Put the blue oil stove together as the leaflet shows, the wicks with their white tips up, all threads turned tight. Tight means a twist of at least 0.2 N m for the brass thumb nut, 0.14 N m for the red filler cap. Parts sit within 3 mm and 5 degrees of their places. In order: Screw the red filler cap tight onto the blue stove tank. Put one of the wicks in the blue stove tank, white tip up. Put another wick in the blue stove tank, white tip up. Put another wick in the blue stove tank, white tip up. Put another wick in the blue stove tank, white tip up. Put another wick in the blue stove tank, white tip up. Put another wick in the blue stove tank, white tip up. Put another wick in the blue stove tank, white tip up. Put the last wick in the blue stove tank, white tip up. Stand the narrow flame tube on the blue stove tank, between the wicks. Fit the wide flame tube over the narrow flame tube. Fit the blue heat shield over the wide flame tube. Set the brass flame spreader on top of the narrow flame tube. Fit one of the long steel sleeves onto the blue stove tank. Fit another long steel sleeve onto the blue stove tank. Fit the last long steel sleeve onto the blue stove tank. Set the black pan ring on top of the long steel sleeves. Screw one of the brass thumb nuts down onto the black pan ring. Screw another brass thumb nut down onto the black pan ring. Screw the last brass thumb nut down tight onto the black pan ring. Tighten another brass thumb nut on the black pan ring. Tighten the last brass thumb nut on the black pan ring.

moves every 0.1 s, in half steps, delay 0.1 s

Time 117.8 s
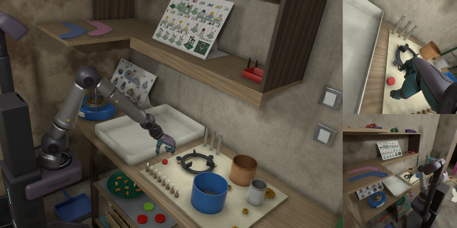C527 R514733581500600500596500529042t515505625i515581626m506543574r490540566l479539560e424623550

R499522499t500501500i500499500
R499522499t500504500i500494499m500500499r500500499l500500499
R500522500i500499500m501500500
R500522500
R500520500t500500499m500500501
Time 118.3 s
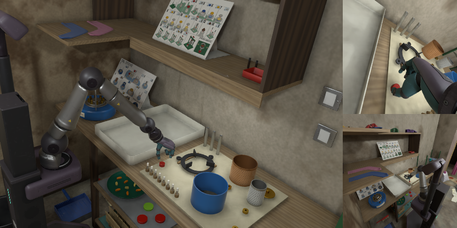C527 R514738581500600500596500529032t515513625i515576625m506543574r490540566l479539559e427624551

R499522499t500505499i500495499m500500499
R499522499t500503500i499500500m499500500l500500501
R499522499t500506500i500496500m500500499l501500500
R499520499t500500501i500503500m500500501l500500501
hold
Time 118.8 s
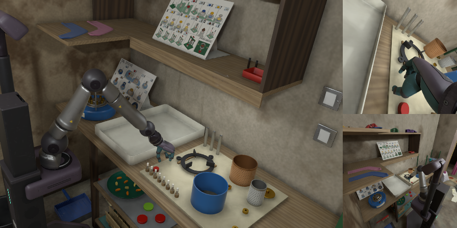C527 R514742581500600500596500529026t515518624i515574625m506543574r490540566l479539559e430626552

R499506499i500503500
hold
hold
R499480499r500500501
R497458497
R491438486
